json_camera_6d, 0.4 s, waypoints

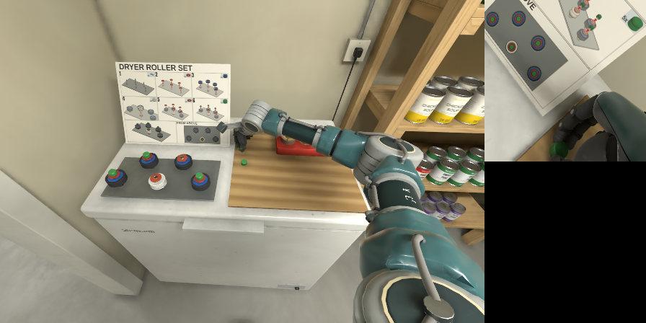R -4 -57 783, 0 69 72, -31 -68 66, 13, tips 15 32 124, 24 60 125, 6 60 125, -9 40 61, -20 39 55. Base. Head -26 46. Camera 553, 0 -69 -72
{"arm": {"position": [-0.004, -0.057, 0.783], "rotation": [-0.950, 0.225, -0.218, -0.313, -0.684, 0.659], "gripper": 0.013, "thumb": [0.015, 0.032, 0.124], "index": [0.024, 0.060, 0.125], "middle": [0.006, 0.060, 0.125], "ring": [-0.009, 0.040, 0.061], "little": [-0.020, 0.039, 0.055]}, "base": [0.000, 0.000, 0.000], "head": [-0.461, 0.801]}

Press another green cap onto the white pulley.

{"arm": {"position": [-0.014, -0.105, 0.718], "rotation": [-0.950, 0.224, -0.219, -0.313, -0.685, 0.658], "gripper": 0.000, "thumb": [0.017, 0.055, 0.115], "index": [0.022, 0.049, 0.121], "middle": [0.005, 0.049, 0.120], "ring": [-0.009, 0.041, 0.057], "little": [-0.021, 0.040, 0.052]}, "base": [0.000, 0.000, -0.001], "head": [-0.461, 0.801]}
